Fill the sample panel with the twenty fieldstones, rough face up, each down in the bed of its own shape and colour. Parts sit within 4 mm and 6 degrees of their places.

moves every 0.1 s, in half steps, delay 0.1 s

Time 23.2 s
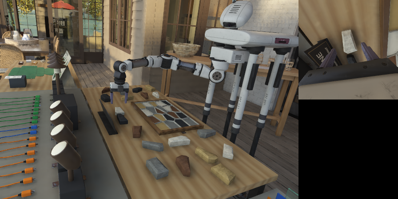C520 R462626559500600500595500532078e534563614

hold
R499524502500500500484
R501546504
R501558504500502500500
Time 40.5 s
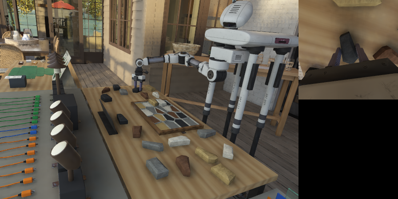C520 R488639676501600499580499439045e576564678

R498466499
R499434498
R502414492500498500500
R513422472500492500500e515452498
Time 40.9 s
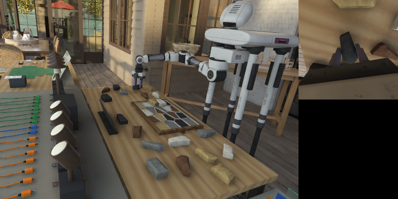C520 R488628675501600499580499440045e577559677

R525448444500486500500
R538476411500478500500
R546492386498472499500e525476507
R552500373498468499500e518478503
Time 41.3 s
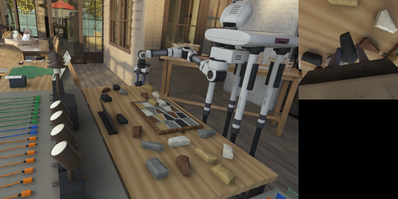C520 R495621659501600500588499452045e582552678

R555500368500468500500e509480498
R555500368500468500500e501484496
R555498368498468499500e490482489
R555498368498468499500e481488485
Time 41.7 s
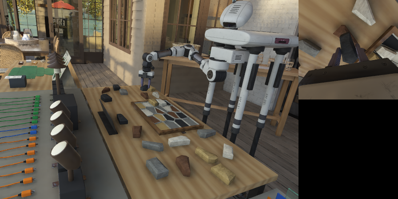C520 R506621632500600500596500473045e583548677

R555500368498468499500e471488478
R553500367498466499500e461490473
R553498367498466499500e453492467
R555500368500468500500e445494459
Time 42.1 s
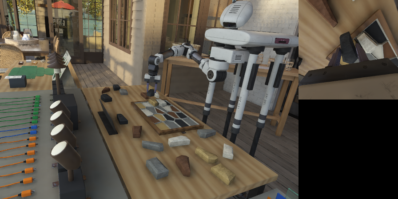C520 R516621608501600500600499494045e578546674

R555500368500468500500e436494450
R555498368498468499500e433494441
R555500368498468499500e427498430
R555504368500468500500e426498421
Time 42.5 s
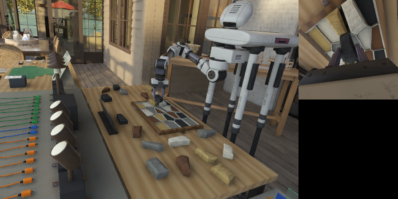C520 R527621581501600500599500517045e566544664

R555506370500468500500e425500408
R552508379498470499500e432506404
R546510394498472499500e443508409
R531508428498482499500e463506435
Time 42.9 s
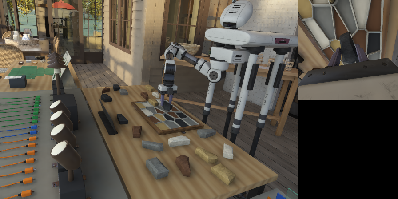C520 R538623556501600500592499538045e550544646

R517504459498490499500
R506500485
R501500496
R500500500500500500500
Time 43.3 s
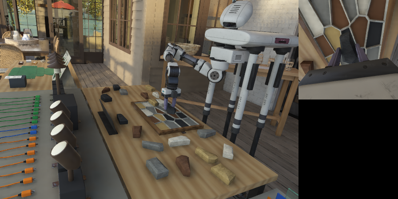C520 R542624548501600500590499544045e545545636

hold
R500500500
R499516502
R499532504
R501540504501498498500
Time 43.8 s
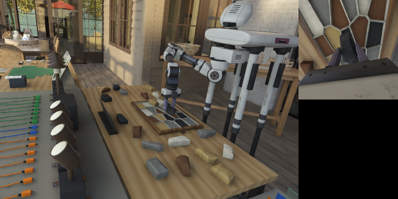C520 R542627548501600500590499544045e544547636

R501536502
R500530500
R500522500
R500516500e499500498
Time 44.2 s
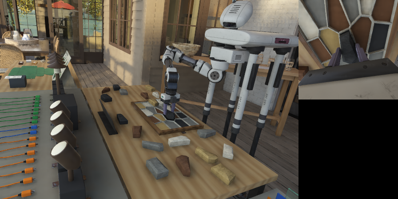C520 R542633548502600500589498545045e543551636

R500510500500500500510
R499504502502500501506
hold
hold
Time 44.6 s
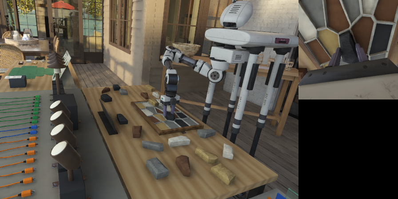C520 R542636548501600501589499545052e542551635

R500498500
R500486500500500500503
R501476498
R500480500
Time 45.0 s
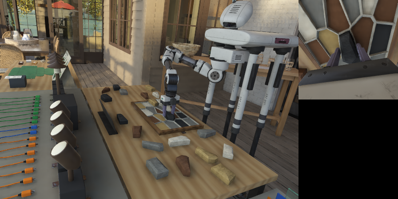C520 R542635548501600501589498545051e542550635

R500492500
hold
hold
hold
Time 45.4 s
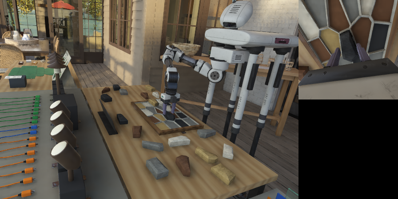C520 R542632548501600501589498545054e543549635

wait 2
R500492500
R496480499500500500516
R477462494
R451452489
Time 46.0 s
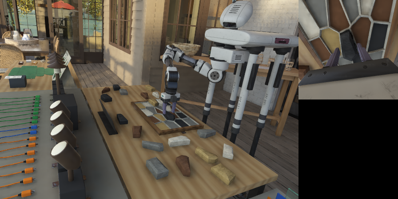C520 R541630548501600501589498545054e543548635

R418458481500502500500e495492480
R391470474e486502467
R375484472499504502500e480514458
R371494471e476522450
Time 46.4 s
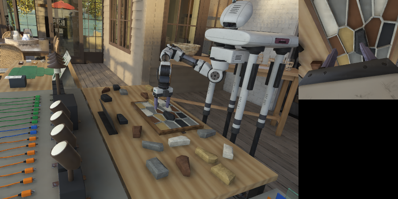C520 R526623545502600501590498545070e542547632

R369500470499504502500e474526440
R369502470e474528431
R369506470499502502500e476534426
R371510471499502504500e478536418
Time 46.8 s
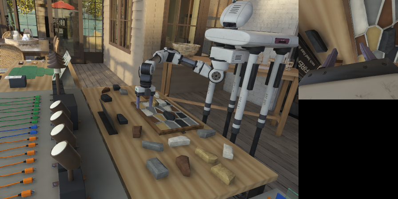C520 R499622539501600501591498542070e537553620

R379514473499504504500e483538413
R393516476e489536408
R424514482
R457510489
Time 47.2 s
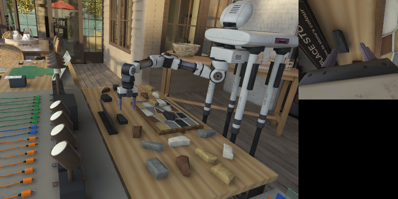C520 R473625533501600500591499540070e533562598

hold
R494502498
hold
hold
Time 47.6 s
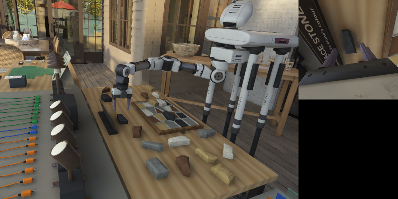C520 R469626532500600500591500540070e533563596

R502522501500500500484
R504544499500498500500
R504554499
R502548499
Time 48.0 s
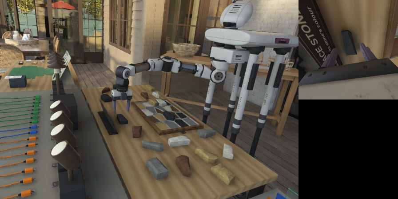C520 R470630532500600500591500541065e533565596

R502536501
R500524500
hold
R500504500
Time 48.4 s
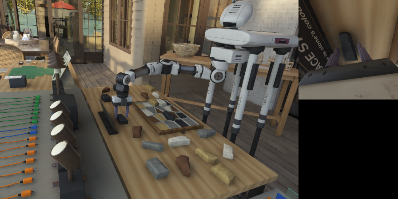C520 R470638532500600500591500541054e532569596

hold
R500500500501500498474
hold
R501500498500500500500
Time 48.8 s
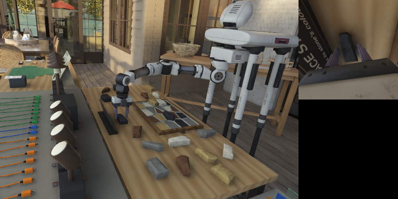C520 R470638532501600500591499541054e532570596

hold
hold
hold
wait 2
R500484500e502484501
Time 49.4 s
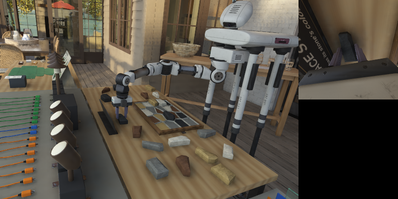C520 R470638531501600500591499541039e532570596

R500464500
R502432501
R505412503500504500500
R516420517500520500500
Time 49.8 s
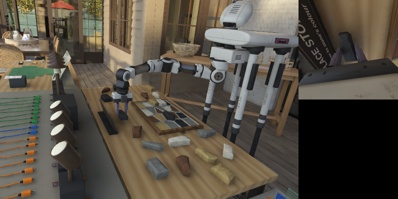C520 R470627532500600500591500540039e533563597

R533446533500538500500e508456558
R550474554498560501500e511456592
R563492568498574501500e520454606
R562500566498572501500
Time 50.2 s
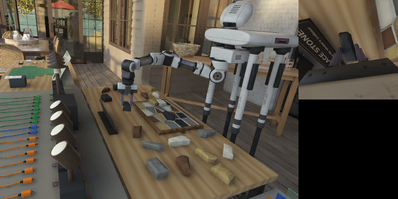C520 R480620542499600500600501503039e535554613

R550500552498560499500
R543500542498552499500e525462554
R540500535498544499500e541402517
R531498531498536499500e556362477
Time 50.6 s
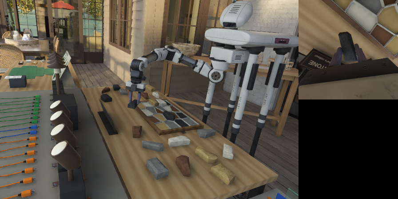C520 R489620551498600499594501465039e541543624

R517494523498526501500e548388467
R505494514e525448482
hold
hold
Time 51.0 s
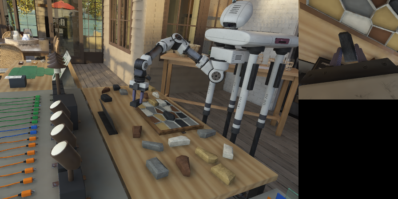C520 R492620554498600499589501454039e548528620

R501498498500500500500
hold
hold
hold
R503498503500494500500
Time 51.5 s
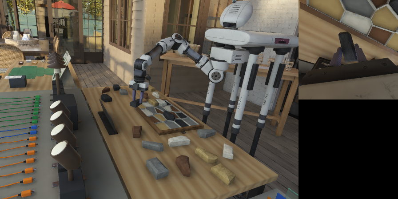C520 R492620554498600499589501454039e548528620

R508500508502484501500e499510520
R518502519502462501500e496530548
R527502530502440501500e495550573
R536502538501424502500e497570590
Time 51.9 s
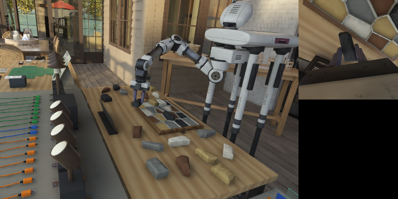C520 R495620558498600499598502478039e547534628

R539502539503416503500e499582591
R539502541503412503500e509564577
R537502541503412503500e519534561
R539502541503412503500e526514552
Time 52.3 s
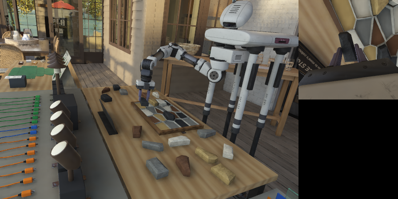C520 R503620566496600498592505539039e549546645

R539500539504412501500e527510548
R539502541506412502500e529510547
R539502541505412503500e531514547
R541502542505412503500e534512546
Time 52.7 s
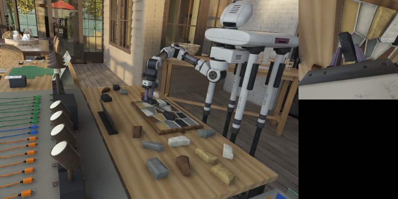C520 R511621574495600498551505586039e555549655

R539500539503412503500e535512546
R539502539506412502500e536512544
R539502541506412502500e538512543
R539502541505412503500e541514542
